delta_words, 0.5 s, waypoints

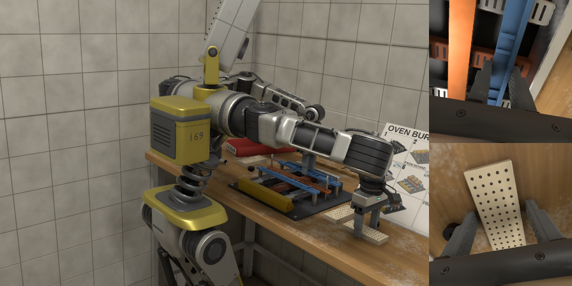R 455 591 1120, 0 100 0, -80 0 -60, 65. L 355 541 1462, -1 100 0, 79 1 61, 23. Base. Camera 602, 1 29 96, 100 -3 0

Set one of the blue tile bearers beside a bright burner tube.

R left 29 up 43 away 41 tipaway 0 close 24 L left 43 up 50 away 29 tipaway 1 close 23 B500500500
